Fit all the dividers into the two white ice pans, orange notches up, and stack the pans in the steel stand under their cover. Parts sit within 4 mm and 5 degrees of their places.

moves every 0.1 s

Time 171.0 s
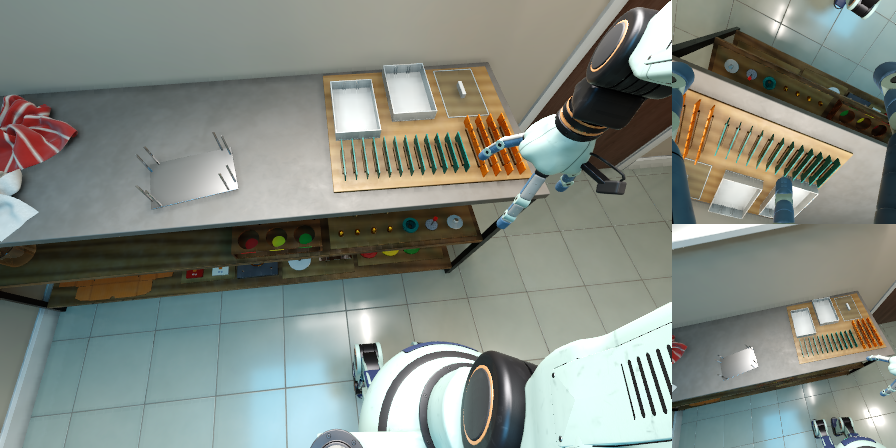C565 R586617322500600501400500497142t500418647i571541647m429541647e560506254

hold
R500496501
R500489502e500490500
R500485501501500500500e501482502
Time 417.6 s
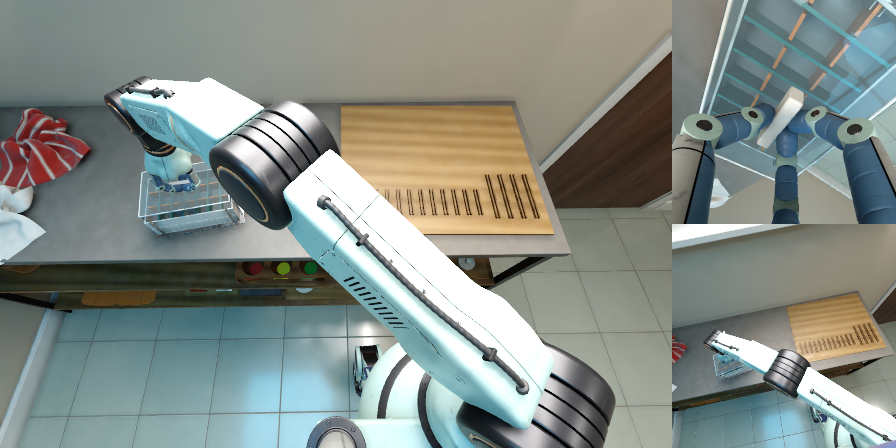C565 R412656346481598504521508402009t500483647i508507644m493507644e489567294

R498512502
R499513502499501500500
R499511501
R500510500
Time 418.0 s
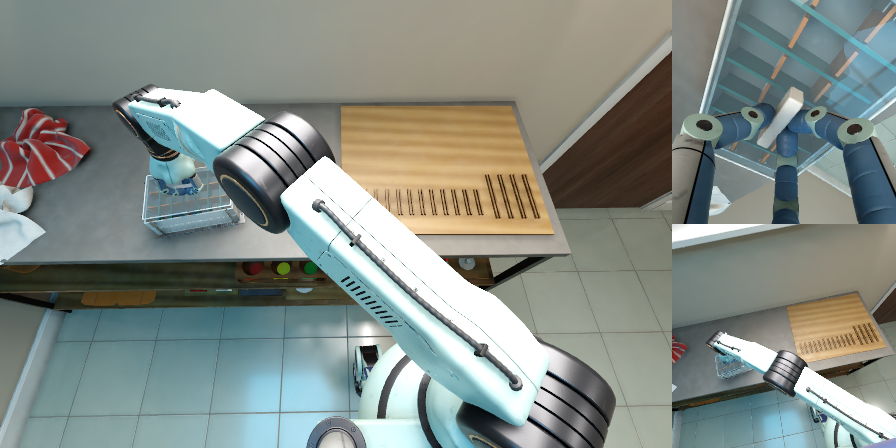C565 R411661347481598502519506402009t500483647i508507644m493507644e488572295

R500508500
R500506500
R500503500
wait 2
Rt500503499i500499500m500498500
R500500500t500501500i500500501m501500500
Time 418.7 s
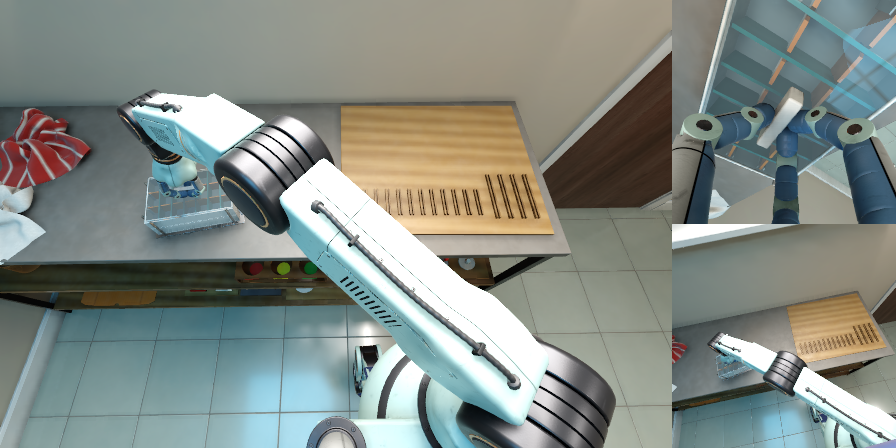C565 R411663347481598502519506402010t500482647i508508644m493507645e488573295

Rt500498500i502501500m498501500
Rt500496500i504502500m496502500
Rt500493499i509504500m490504500
Rt500495500i510503502m489504502
Rt500498500
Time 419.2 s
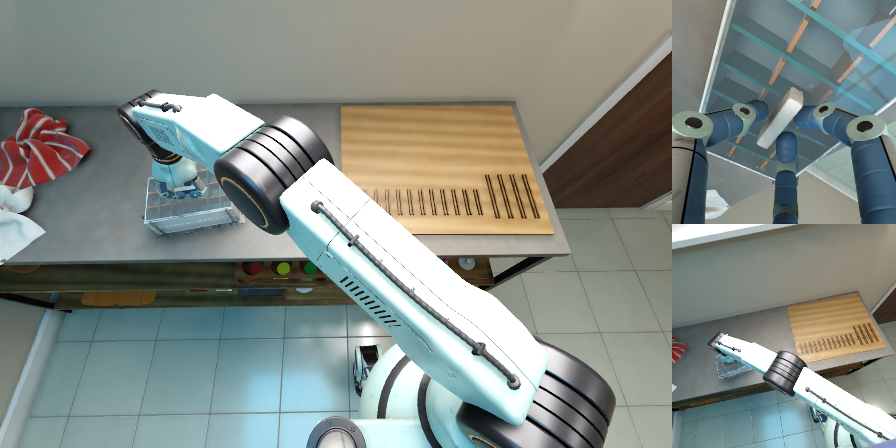C565 R411663347481598502519506402025t500476647i515511645m485511645e488573295

R500499500t500496500i509503502m491503502
R500494500t500496500i510504502
R501486500i510505501m495502500
R502473499i504502500
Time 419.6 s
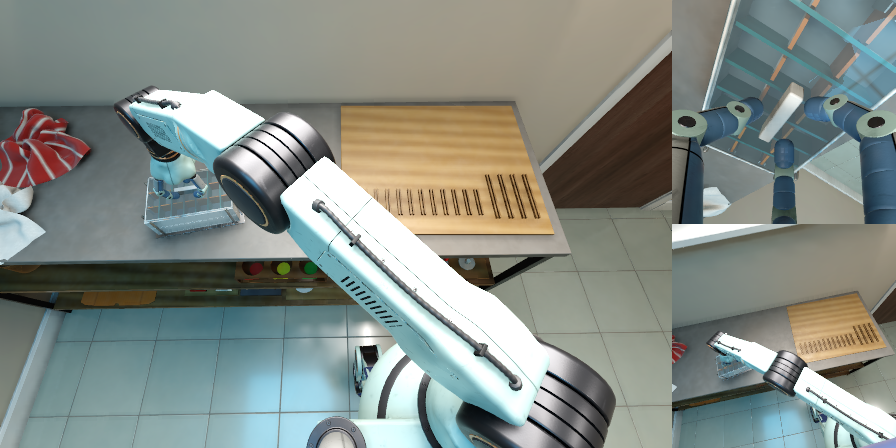C565 R412660347481598502519506402040t500472647i525514647m477514647e488571295

R505463496t500499500i500501500
R513460489i498499500
R522462483
R525465481
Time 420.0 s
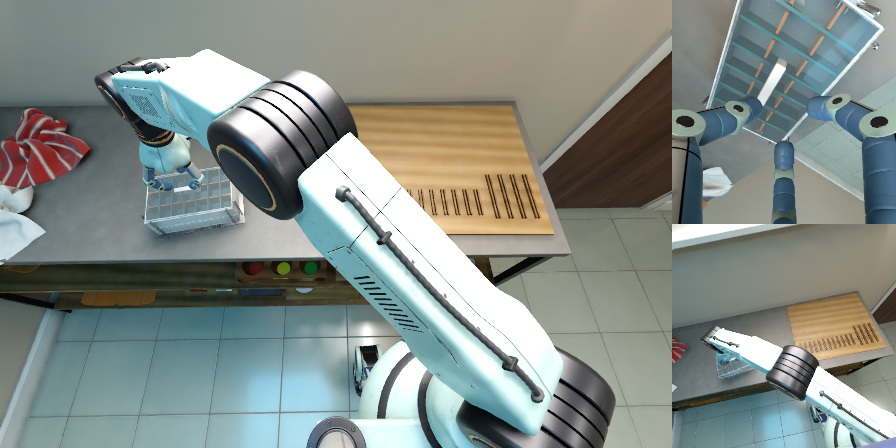C565 R417644343481598503519507402041t500471647i525514647m476514646e494554291

R524470482
R517478487
R510486492
R505494496
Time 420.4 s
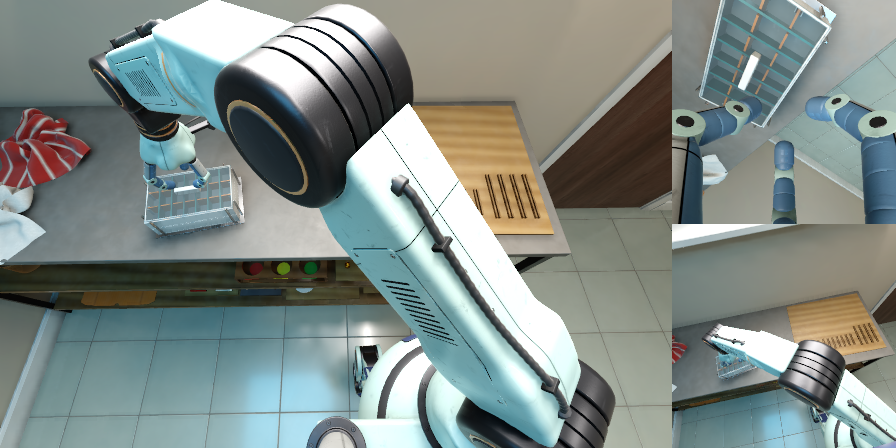C565 R425634337481598503519507402041t500471647i524514647m476514646e501541286

hold
hold
hold
hold
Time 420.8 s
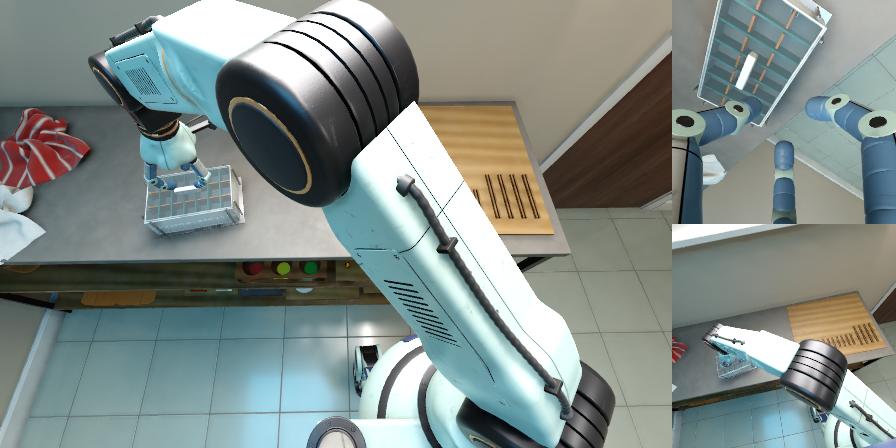C565 R426634336481598502519506402041t500471647i524514647m476514646e502540286

hold
hold
hold
hold
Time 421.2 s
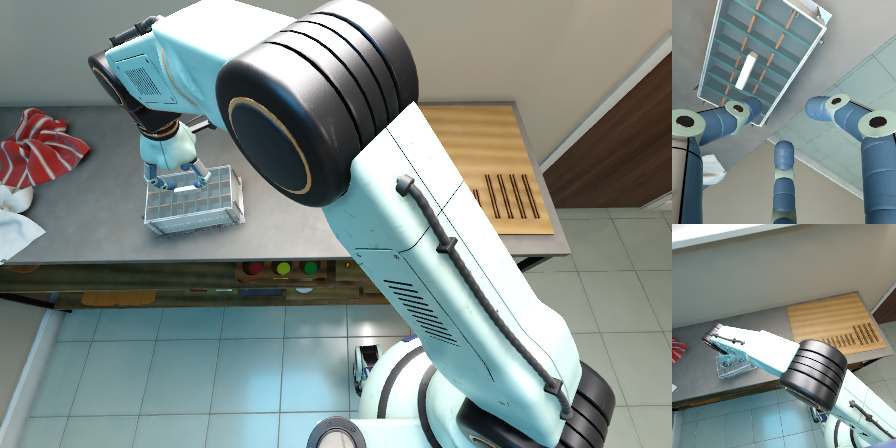C565 R426634336481598502519506402041t500471647i524514647m476514646e502540286

done
